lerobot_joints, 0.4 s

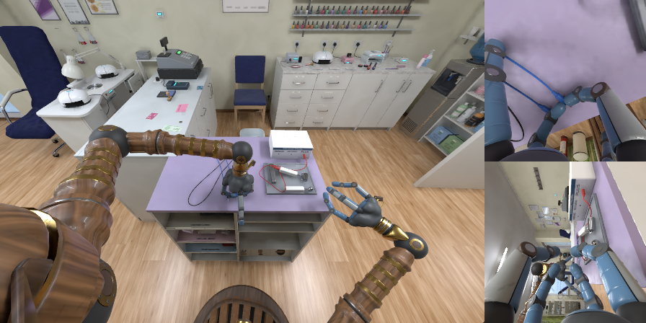R joints 75 -5 -34 116 89 -93 157, 577 -281 104, 63 78 1, -54 45 -71, 35, tips 0 -27 178, 27 0 179, 0 27 179, -27 0 179. L joints 40 81 -104 119 -104 87 11, 541 117 3, -3 8 -100, 33 -94 -9, 3, tips 0 11 163, 137 0 165, 0 -12 163, -134 0 167. Torso joints 356. Base. Camera 115 14 701, 68 12 -72, 17 -98 0
{"right_j1.pos": 75.0, "right_j2.pos": -4.7, "right_j3.pos": -33.5, "right_j4.pos": 116.2, "right_j5.pos": 89.4, "right_j6.pos": -92.9, "right_j7.pos": 156.9, "right_grip.pos": 18, "right_thumb_x.pos": 0.0, "right_thumb_y.pos": -27.5, "right_thumb_z.pos": 178.4, "right_index_x.pos": 27.4, "right_index_y.pos": -0.1, "right_index_z.pos": 178.9, "right_middle_x.pos": -0.3, "right_middle_y.pos": 27.4, "right_middle_z.pos": 178.8, "right_ring_x.pos": -27.2, "right_ring_y.pos": 0.0, "right_ring_z.pos": 178.9, "left_j1.pos": 39.6, "left_j2.pos": 81.4, "left_j3.pos": -104.4, "left_j4.pos": 118.7, "left_j5.pos": -103.7, "left_j6.pos": 86.6, "left_j7.pos": 10.7, "left_grip.pos": 2, "left_thumb_x.pos": 0.0, "left_thumb_y.pos": 11.3, "left_thumb_z.pos": 163.0, "left_index_x.pos": 136.6, "left_index_y.pos": -0.1, "left_index_z.pos": 165.0, "left_middle_x.pos": 0.2, "left_middle_y.pos": -11.7, "left_middle_z.pos": 162.9, "left_ring_x.pos": -133.9, "left_ring_y.pos": 0.0, "left_ring_z.pos": 166.8, "t1.pos": 355.7, "forward.pos": 0.0, "left.pos": 0.0, "turn_left.pos": 0.0}

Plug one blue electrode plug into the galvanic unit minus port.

{"right_j1.pos": 75.0, "right_j2.pos": -4.8, "right_j3.pos": -33.5, "right_j4.pos": 116.2, "right_j5.pos": 89.4, "right_j6.pos": -92.9, "right_j7.pos": 156.9, "right_grip.pos": 18, "right_thumb_x.pos": 0.0, "right_thumb_y.pos": -27.5, "right_thumb_z.pos": 178.4, "right_index_x.pos": 28.2, "right_index_y.pos": 0.4, "right_index_z.pos": 179.2, "right_middle_x.pos": 0.0, "right_middle_y.pos": 27.1, "right_middle_z.pos": 178.5, "right_ring_x.pos": -26.9, "right_ring_y.pos": 0.0, "right_ring_z.pos": 178.7, "left_j1.pos": 39.6, "left_j2.pos": 81.9, "left_j3.pos": -103.7, "left_j4.pos": 119.1, "left_j5.pos": -102.8, "left_j6.pos": 87.0, "left_j7.pos": 10.9, "left_grip.pos": 0, "left_thumb_x.pos": 0.0, "left_thumb_y.pos": 7.9, "left_thumb_z.pos": 160.9, "left_index_x.pos": 133.9, "left_index_y.pos": -0.1, "left_index_z.pos": 166.9, "left_middle_x.pos": 0.2, "left_middle_y.pos": -5.3, "left_middle_z.pos": 158.3, "left_ring_x.pos": -133.5, "left_ring_y.pos": 0.0, "left_ring_z.pos": 167.0, "t1.pos": 355.7, "forward.pos": -0.1, "left.pos": 0.0, "turn_left.pos": 0.0}
